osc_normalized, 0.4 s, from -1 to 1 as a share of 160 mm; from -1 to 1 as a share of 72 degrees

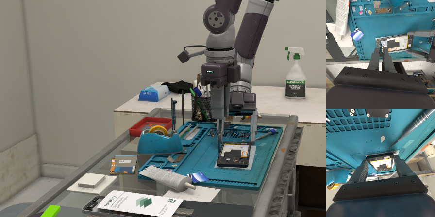R 401 75 28, -8 59 -80, -99 -14 0, 74. L 413 206 135, 0 0 -100, -23 -97 0, 14. Base. Camera 121 1414 486, 33 -91 -26, -94 -33 -3

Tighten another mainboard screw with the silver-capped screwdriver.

[0.000, 0.000, 0.000, 0.000, 0.000, 0.000, -0.45, -0.013, -0.004, -0.022, 0.000, 0.001, 0.008, 1.00, 0.000, 0.000, 0.000]
